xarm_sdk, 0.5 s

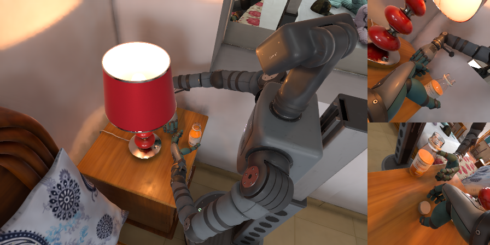R 428 -244 33, 4 -5 -100, -53 85 -6, 56, tips 15 12 124, 21 83 125, 4 83 125, -13 79 122, -27 83 110. L 312 -152 89, -38 -92 -6, -92 38 -2, 88, tips 15 5 124, 21 -98 126, 4 -98 125, -12 -99 122, -28 -99 105. Camera 205 457 929, 15 -63 -76, -95 -31 7
right.set_servo_cartesian([428.1, -243.5, 32.9, -176.4, 0.2, -148.1])
right.set_gripper_position(498)
right.move_thumb(15.4, 11.7, 124.2)
right.move_index(21.5, 83.1, 125.1)
right.move_middle(4.0, 82.7, 125.0)
right.move_ring(-12.5, 79.4, 122.1)
right.move_little(-27.4, 83.3, 109.8)
left.set_servo_cartesian([312.5, -152.4, 89.5, -163.3, -86.4, -129.1])
left.set_gripper_position(778)
left.move_thumb(15.1, 4.6, 124.3)
left.move_index(21.3, -98.4, 125.6)
left.move_middle(3.6, -98.1, 125.2)
left.move_ring(-12.3, -98.5, 121.9)
left.move_little(-27.8, -98.6, 105.4)

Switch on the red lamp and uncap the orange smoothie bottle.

right.set_servo_cartesian([437.1, -253.1, 96.7, -175.9, 0.3, -146.8])
right.set_gripper_position(549)
right.move_thumb(15.5, 9.3, 124.1)
right.move_index(21.4, 85.1, 125.0)
right.move_middle(4.1, 85.8, 125.0)
right.move_ring(-12.5, 85.9, 121.1)
right.move_little(-27.4, 87.3, 108.8)
left.set_servo_cartesian([330.3, -75.1, 99.3, -160.9, -86.0, -130.4])
left.set_gripper_position(783)
left.move_thumb(14.8, 5.4, 124.9)
left.move_index(21.5, -98.5, 125.3)
left.move_middle(3.7, -98.3, 125.2)
left.move_ring(-12.3, -98.7, 121.9)
left.move_little(-27.7, -98.7, 105.5)
